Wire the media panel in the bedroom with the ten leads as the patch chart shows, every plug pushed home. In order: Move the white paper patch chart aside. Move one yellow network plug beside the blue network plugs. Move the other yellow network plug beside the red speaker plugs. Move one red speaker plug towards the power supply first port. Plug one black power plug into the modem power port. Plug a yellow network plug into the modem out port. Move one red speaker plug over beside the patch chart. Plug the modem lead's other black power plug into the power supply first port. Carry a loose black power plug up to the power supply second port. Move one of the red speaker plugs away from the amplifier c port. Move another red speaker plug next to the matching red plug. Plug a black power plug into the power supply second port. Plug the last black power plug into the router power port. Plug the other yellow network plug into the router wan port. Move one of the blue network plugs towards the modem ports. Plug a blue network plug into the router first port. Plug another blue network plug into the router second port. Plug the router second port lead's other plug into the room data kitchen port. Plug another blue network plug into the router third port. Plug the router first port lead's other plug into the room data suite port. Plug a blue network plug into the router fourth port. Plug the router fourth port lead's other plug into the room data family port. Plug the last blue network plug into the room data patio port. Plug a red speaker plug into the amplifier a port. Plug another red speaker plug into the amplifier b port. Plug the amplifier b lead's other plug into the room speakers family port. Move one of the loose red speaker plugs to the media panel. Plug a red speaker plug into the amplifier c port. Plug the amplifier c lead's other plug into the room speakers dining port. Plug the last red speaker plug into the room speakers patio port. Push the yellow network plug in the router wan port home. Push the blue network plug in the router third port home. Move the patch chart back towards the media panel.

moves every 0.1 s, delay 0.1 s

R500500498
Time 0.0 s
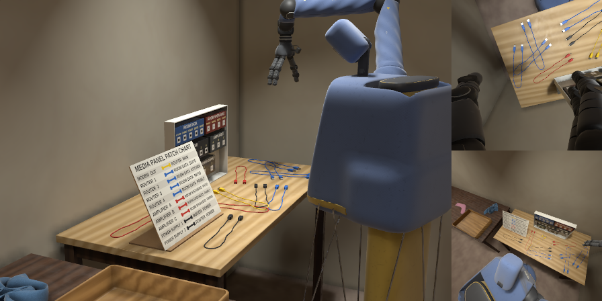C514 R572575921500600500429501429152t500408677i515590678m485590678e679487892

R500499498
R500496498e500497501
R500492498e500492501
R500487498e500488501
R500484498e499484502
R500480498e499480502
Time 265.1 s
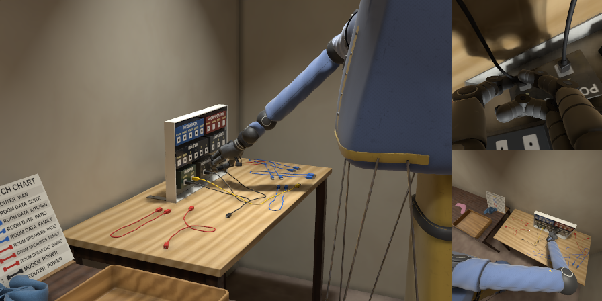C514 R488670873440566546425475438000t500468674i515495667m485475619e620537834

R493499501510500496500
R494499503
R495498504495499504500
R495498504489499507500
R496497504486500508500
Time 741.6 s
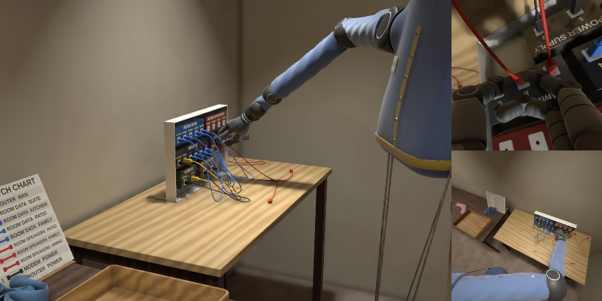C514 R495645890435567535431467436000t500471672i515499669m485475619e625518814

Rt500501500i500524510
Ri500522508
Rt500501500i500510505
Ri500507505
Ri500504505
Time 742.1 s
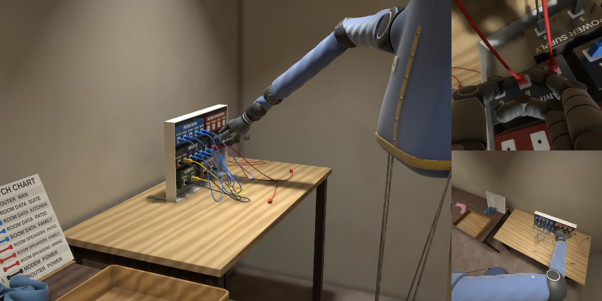C514 R496645890435567535431466436000t500471672i515514677m485475619e625518814

R498499499i500503504
Ri500502503
Rt500501500i500503501
Ri500504499
Ri500505498
R501499499i500506497
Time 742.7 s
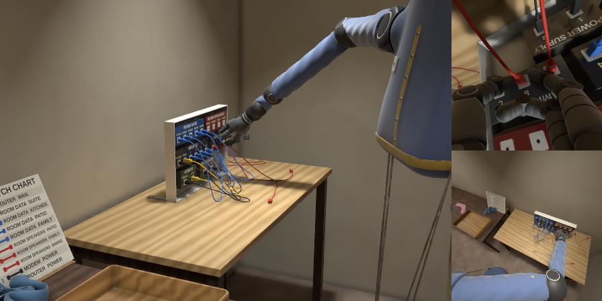C514 R495645890435567535431466436000t500470672i515511677m485475619e625518814

R512497494
R527494487i500504500
R542489480i500498501
R551484475i500496502
R555484471500498500500i500496502e518455496
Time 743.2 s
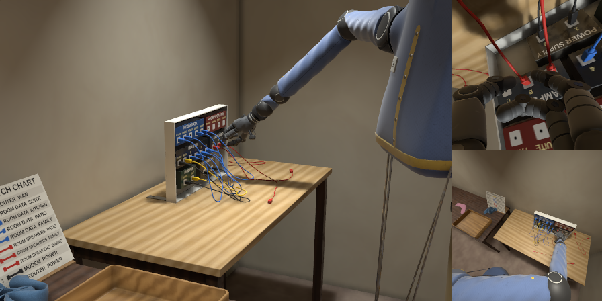C514 R508642885435567536431467436001t500471672i515515676m485475619e631502814

R554486468499495500500i500498502e517460495
R546494464498487500500
R537502461497479499500
R525511462496474498500
R516514465496471498500
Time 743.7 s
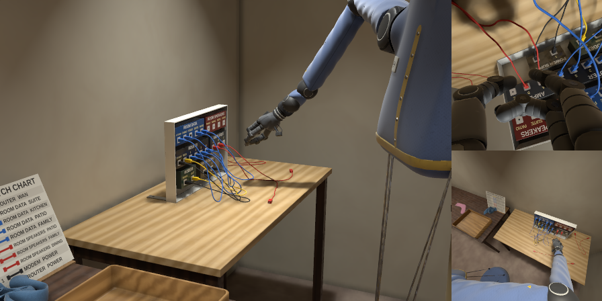C514 R530638868431568524441466426000t500471672i515512678m485475619e636487812

R511516465496470498500
R510516465497470498500
R510516466497470498500
R509516465497470498500
R509516465497471497500
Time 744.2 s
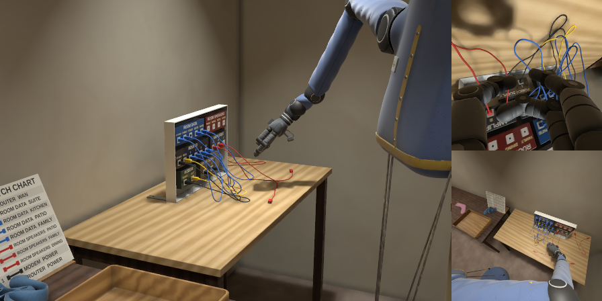C514 R537647848433572480488463408000t500471672i515512678m485475619e633493813

R508516465498471496500
R508516465499470496500
R508515465499470496500
R508515466499472496500
R508514467499473496500
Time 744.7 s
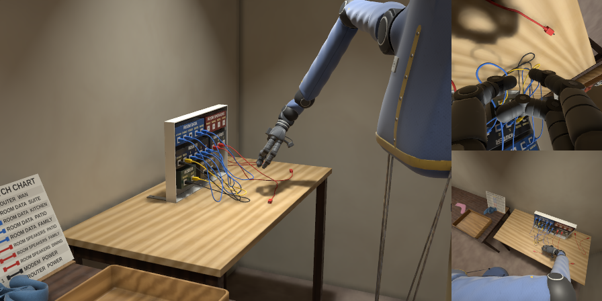C514 R541655829457575449532460414000t500471672i515512678m485475619e627501813

R507512471500476497500
R506510475500480497500
R505508478501482497500
R505508480501484497500e492529500
R505507484501487498500
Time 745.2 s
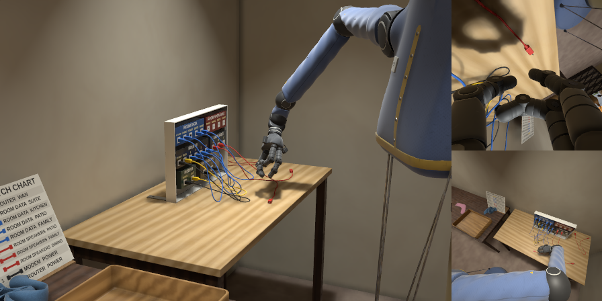C514 R544661817479576438558458430000t500471672i515512678m485475619e623508814

R506506486501489498500
R505506489501492498500
R506504489500492498500e514558497
R509503486500491499500e512559497
R509503484500491499500e504546496
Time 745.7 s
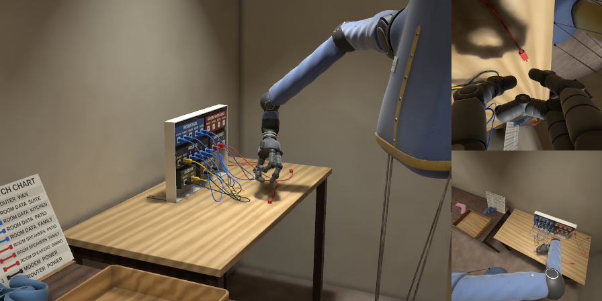C514 R544666811493577437569458441000t500471672i515512678m485475619e626529813

R507506484500491498500
R504515485500491498500
R502523487500492499500
R502524489500494499500
R502520493e486525493
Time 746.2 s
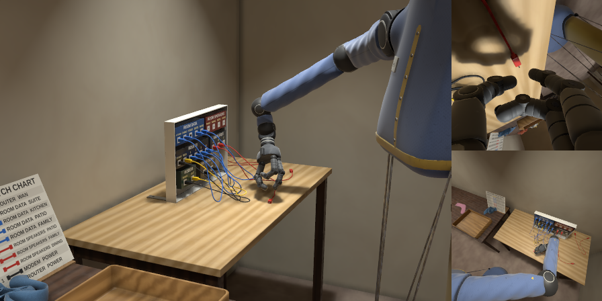C514 R547673805504577436576456451000t500471672i515512678m485475619e623547810

R502512496e487512497
hold
hold
R502500499
Rt500496500
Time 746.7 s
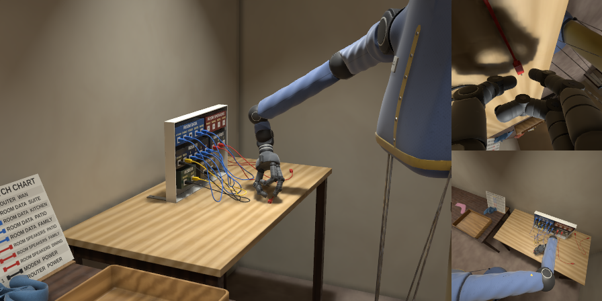C514 R547677804505577436576456453000t500471672i515512678m485475619e621548810

Rt500498498
Rt500500498
Rt500502498
Rt500502499
Rt500501500
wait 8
R503504499
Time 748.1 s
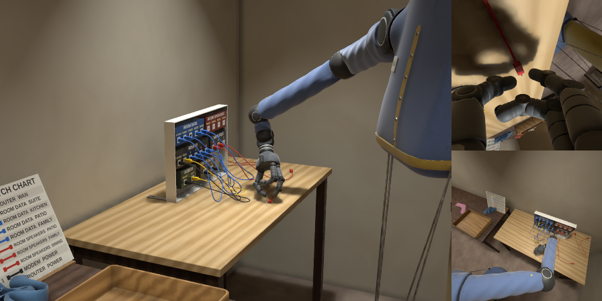C514 R547678804505577437576456453000t500471670i515512678m485475619e621548810

R503509499
R502511499e492509496
R501510499501500500500e491506497
R501508499e493505497
R502506498e495505497
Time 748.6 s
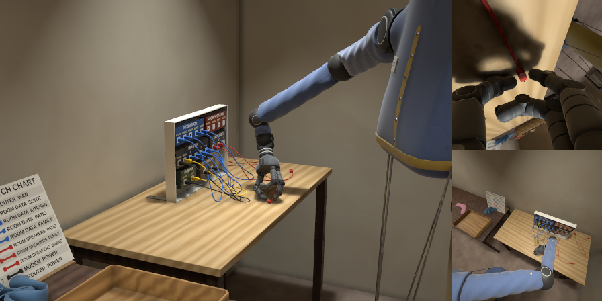C514 R547682804505577437576456452000t500471670i515512678m485475619e619550809

Rt500501499
Rt500502496
R502502498500500500500t500499496
Rt500497496
Rt500499499
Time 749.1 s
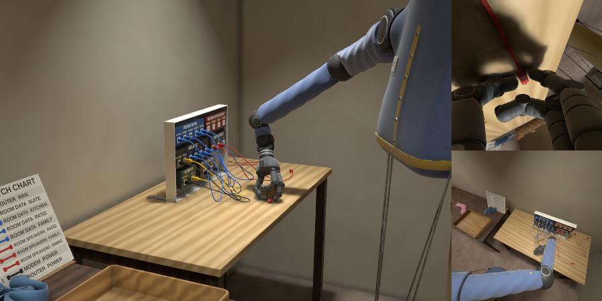C514 R547683804505578437576456452000t500474666i515512678m485475619e618550809

Rt500501500
R501500497500501500500t500502502
Rt500500503
Rt500499504
R502500499t500499503
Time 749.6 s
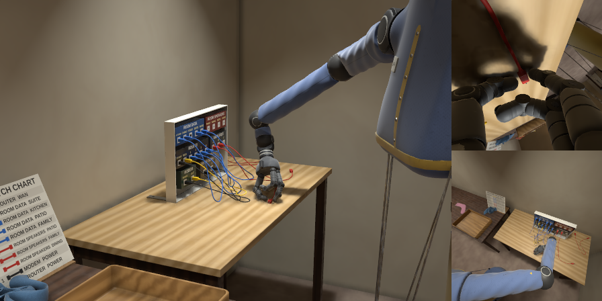C514 R547683804504578437576456452000t500474667i515512678m485475619e619550809

Rt500499501
Rt500499499i500488493
Rt500499496i500480489
Rt500498496i500482489
Rt500499496i500480487
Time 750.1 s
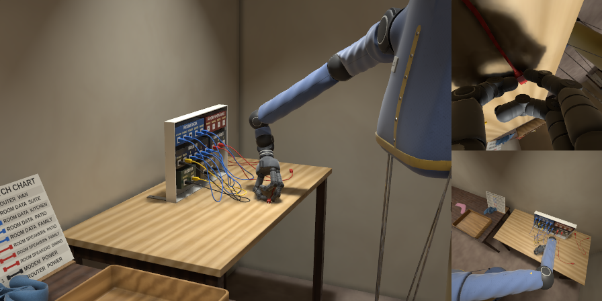C514 R547683804504578437576456452000t500472665i515501672m485475619e619550809

Rt500503496i500478485
Rt500508496i500479484
Rt500513497i500479484
Ri500479484
hold
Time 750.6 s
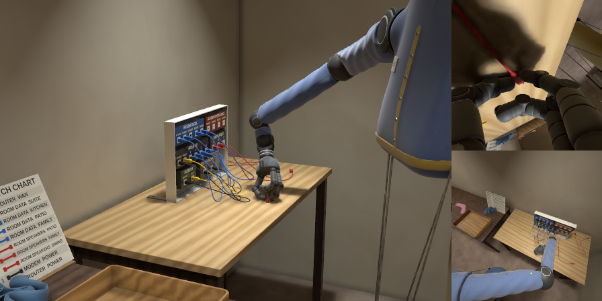C514 R547683804504578437576457452000t500470664i515497669m485475619e619550809

hold
R502488498500501500500
R502474499500503500500
R502463504500507501500e510454511
R502460507500510501500e509438510
R502461510500512501500
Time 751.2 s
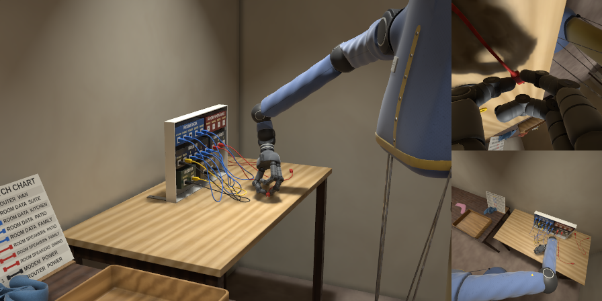C514 R547675805501578437574457448000t500470665i515497669m485475619e622538812

R501467513500515502500e506437505
R501473516500517502500e507446501
R500473520500519503500e510453499
R502473524500521503500e514458498
R501471528501524503500
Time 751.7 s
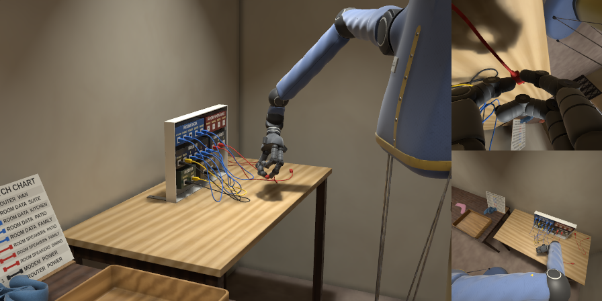C514 R546659812484578439559458431000t500470665i515497669m485475619e626506814

R500470530501527503500
R498469529501528504500
R495468528501527504500
R492469526501527503500
R488470524502527503500
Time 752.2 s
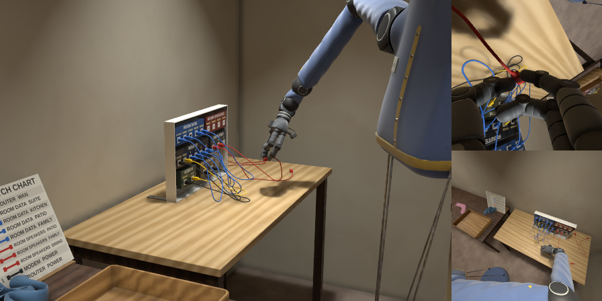C514 R545643828457578455524461411000t500470665i515497669m485475619e637488812

R485470522502527503500
R482470520502527502500
R479470518502527502500
R476471516503527502500
R474471515503527501500
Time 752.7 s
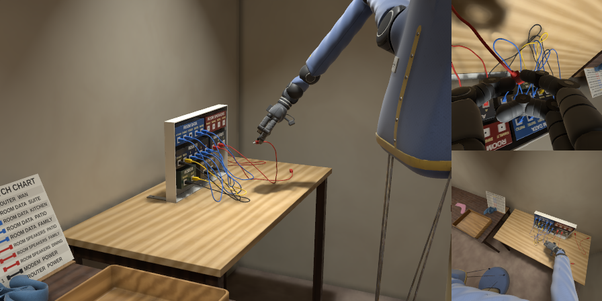C514 R536628840439577483481464409000t500470665i515497669m485475619e648477808

R472471514503526501500
R470471515503526501500
R466472516503524501500
R460475518503522500500
R455480521502515500500
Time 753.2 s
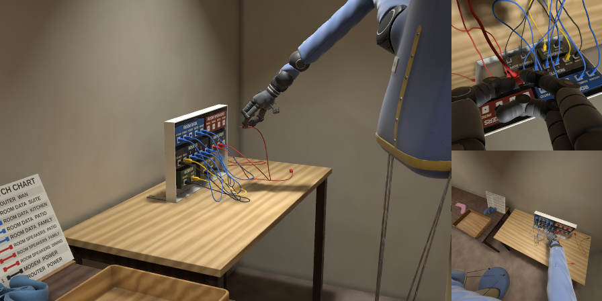C514 R520613849437576516442467426000t500470665i515497669m485475619e651474807

R452487523501508500500
R453500522501504500500
R457512520
R470523513
R483528507
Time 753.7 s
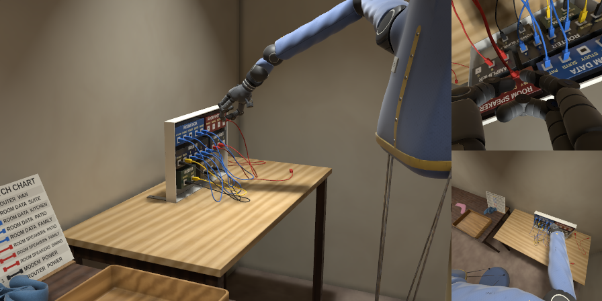C514 R496610862440576526431468435000t500470665i515497669m485475619e639490812

R493524502
R497516501
R499508500
hold
hold
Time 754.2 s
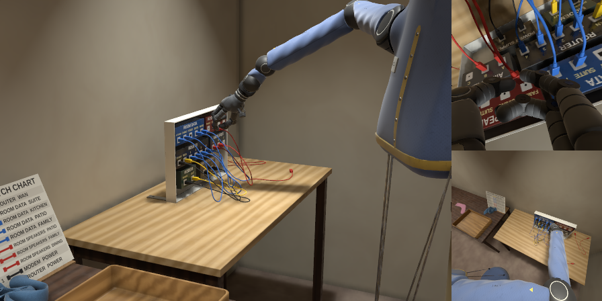C514 R490620864440576526431468435000t500470665i515497669m485475619e633500814

hold
hold
hold
R498500500501501500500
R495500501501503500500
R495500501501503500500
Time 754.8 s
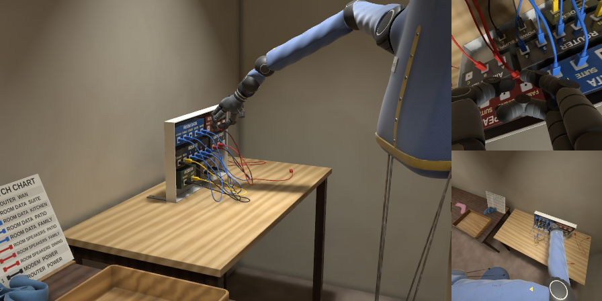C514 R490620865440575528430469435000t500470665i515497669m485475619e633501814

R497499500501502500500
R499498500
hold
hold
hold
R500500498500502500500
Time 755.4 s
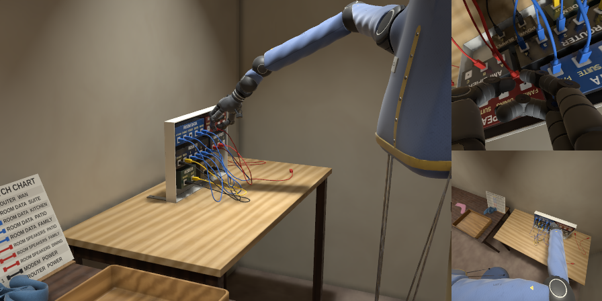C514 R488620865441575530429469437000t500470665i515497669m485475619e632503814

R499500498500503500500
R498500499500503500500
R498500500
R498500500
R499500501
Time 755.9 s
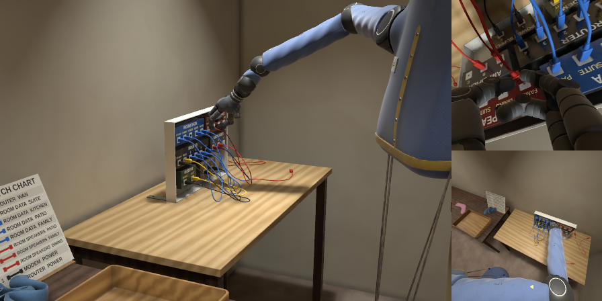C514 R487620866442575532427469440000t500470665i515497669m485475619e631505814

R500500500
hold
hold
R499499500500500499500
R498499501
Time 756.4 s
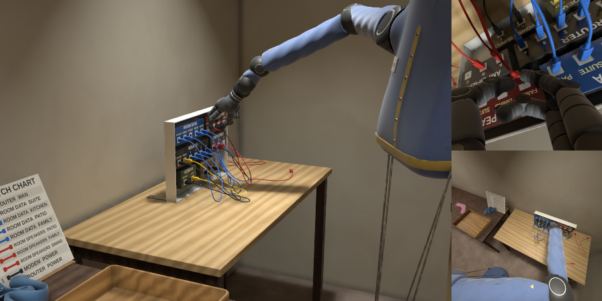C514 R486620866442575532427469440000t500470665i515497669m485475619e630505814

R498499501501500502500
R499498500503499506500
R500498500504499508500
R501499499504500508500
R502499499503500506500
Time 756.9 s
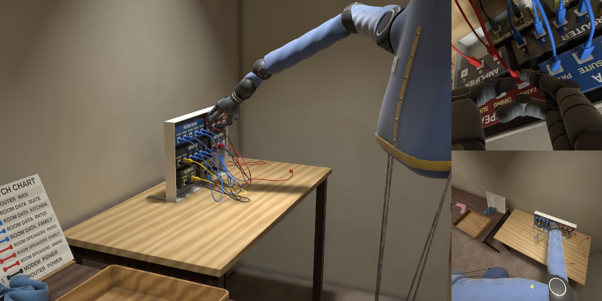C514 R485620866437569534429466438000t500470665i515497669m485475619e631503814

hold
R501498499
hold
hold
hold
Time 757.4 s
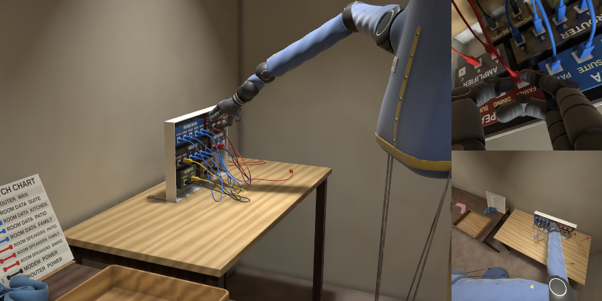C514 R485620866435567535430465437000t500470665i515497669m485475619e632503814

hold
R499499500
R497499501
R496499501
R495500502
R494499503
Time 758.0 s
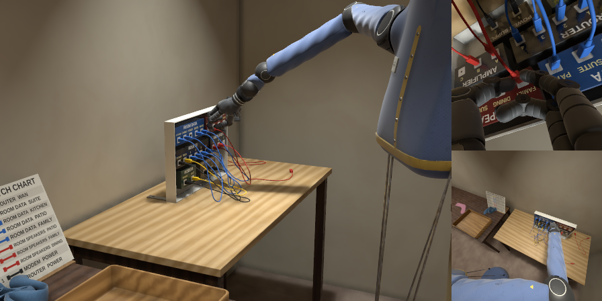C514 R485620866435568535430465437000t500470665i515497669m485475619e631503814

R493499503
R492500504
R493501503
R496500502
hold
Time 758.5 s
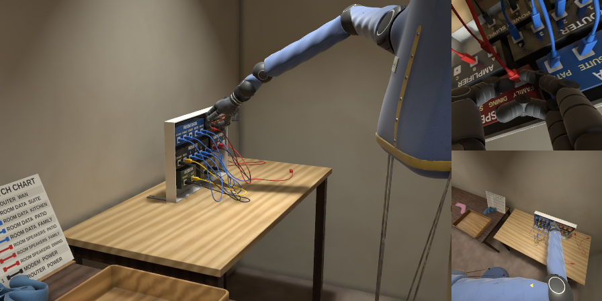C514 R482620868435568535430465437000t500469665i515496668m485475619e630506814

Ri500480486
hold
hold
hold
hold
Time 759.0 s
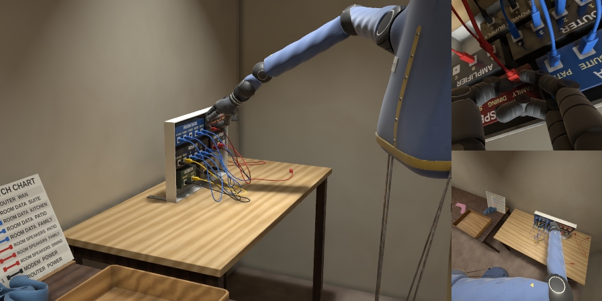C514 R482620868435567535430465437000t500469665i515496668m485475619e630506814

R500500501
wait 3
Rt500490502i500510508
Rt500477506i500520510
Rt500469506i500525511
Rt500481504i500526510
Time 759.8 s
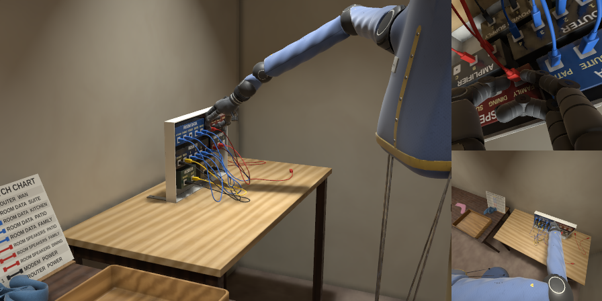C514 R483620868435568535430465437009t500455670i515499670m485475619e630506814

Rt500501502i500526510
Rt500511501i500526509
Rt500511500i500526509
Rt500507499i500526508
Ri500526508
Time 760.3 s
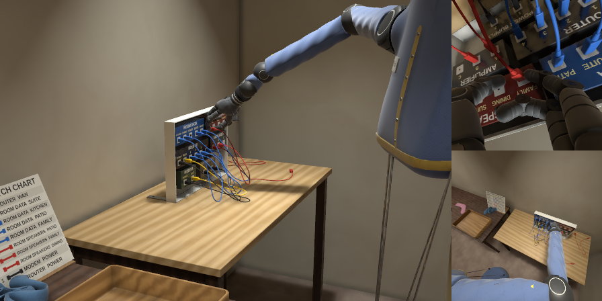C514 R484620868435568535430466437014t500452672i515505672m485475619e630505814

hold
Rt500501500i500525508
Ri500524508
R495499498i500523508
R500499497i500522508
R506500496i500521508
R507500496i500517507
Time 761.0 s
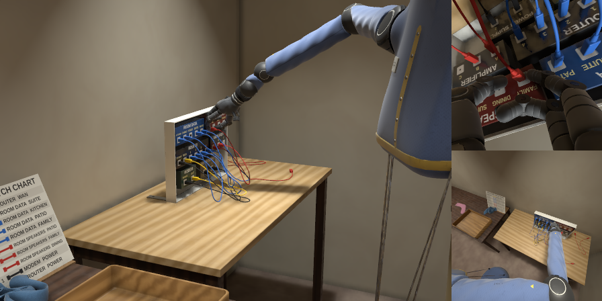C514 R485620868435568535430466437015t500455672i515511674m485475619e631505814

R506500495i500509505
R504500497i500499504
Ri500493502
Ri500491499
Ri500494497
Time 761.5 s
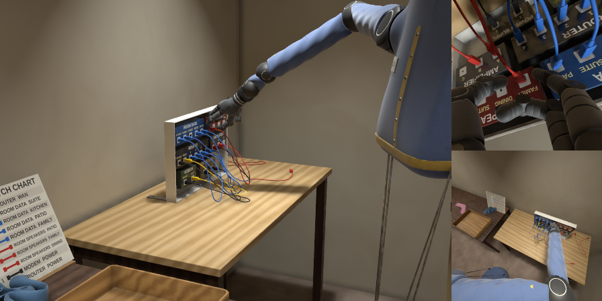C514 R486620867435567535431465437018t500455672i515518681m485475619e632502814

R502500499i500490494
R502501499500496500500i500488493
R503502499500493500500i500486492
R503502499500494501500i500499500
Ri500505503
Ri500507504
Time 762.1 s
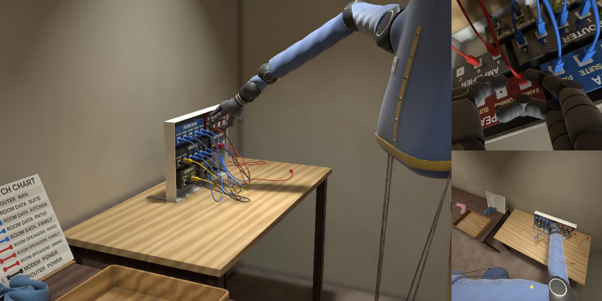C514 R487621867432567530435465432013t500455672i515506675m485475619e632502814

hold
Rt500499500i500502501
Ri500501501
Rt500501500i500488493
Rt500520498i500480489
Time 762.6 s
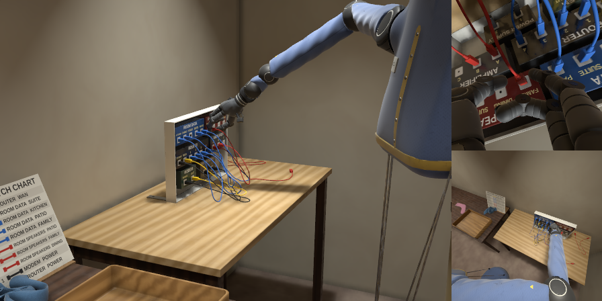C514 R487621867432567530436465432016t500455672i515512678m485475619e632502814

Ri500482489
Rt500516498i500484489
Rt500509497i500481486
R501499499t500513494i500479484
Rt500514494
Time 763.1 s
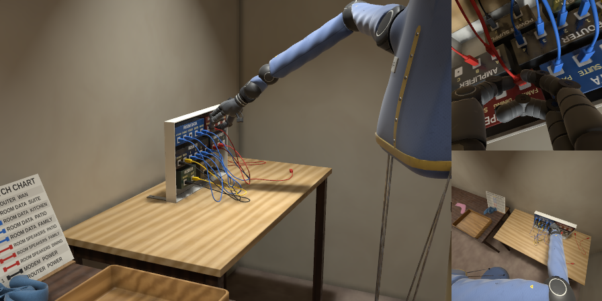C514 R486621867432567530436465432000t500470671i515498669m485475619e632502814

hold
hold
hold
Rt500525491
Rt500531489
hold
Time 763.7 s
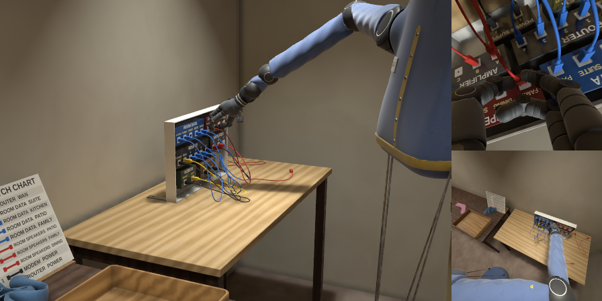C514 R487621867432567530435465432000t500474670i515501670m485475619e632502814

Rt500531488
Rt500531487
hold
hold
hold
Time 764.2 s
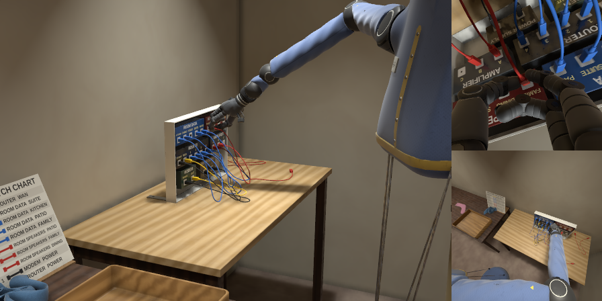C514 R488621867432567530435465432000t500479671i515506672m485475619e633501814

hold
R496498498
R494498499
R492498500
R491498500
R490498500
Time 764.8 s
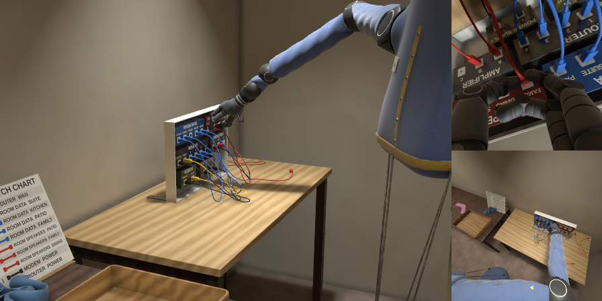C514 R487621868433568530435465433000t500480671i515506672m485475619e632502814

R489498501500499501500
R488498501
R489498500
hold
hold
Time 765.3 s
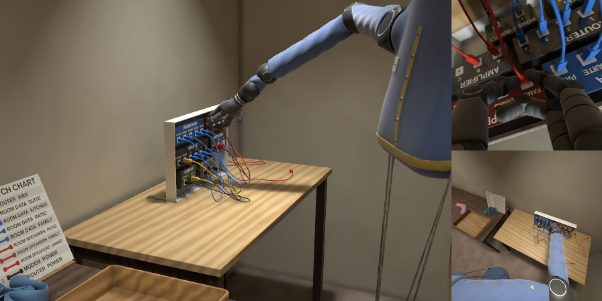C514 R486621868433568530435465432000t500479671i515505671m485475619e631504814

hold
R493497500
R496497499
R497498498
R498497498
R498497497
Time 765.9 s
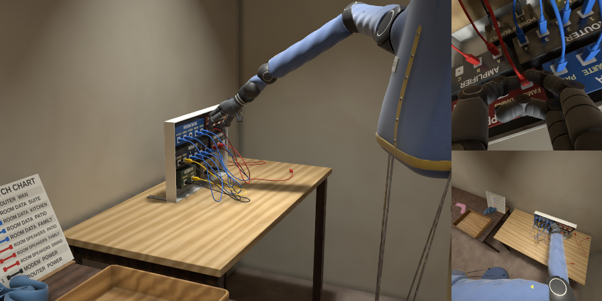C514 R486621868433568530435465432000t500479671i515506671m485475619e631503814

hold
hold
Rt500482501i500511506
Rt500481499i500513507
Rt500485497i500515507
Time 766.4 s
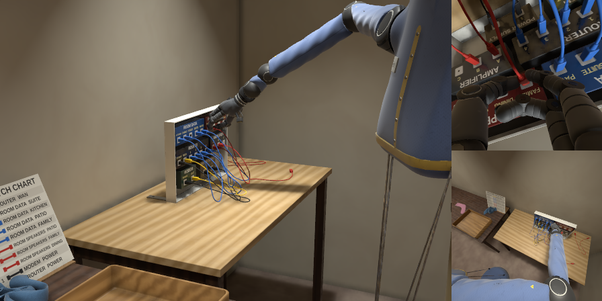C514 R486621868432567530435465432000t500474672i515507674m485475619e632502814

Rt500493497i500508505
Rt500504499i500500502
Rt500507501i500497502
Rt500507502i500494500
Ri500492498
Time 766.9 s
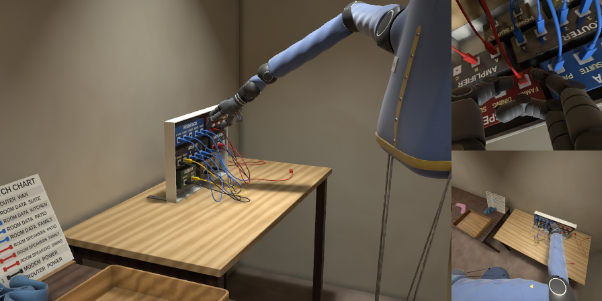C514 R486621868432567529436465432004t500468670i515514679m485475619e632502814

Rt500501501i500493497
Rt500501500i500500498
Ri500504500
hold
R503500498i500503501
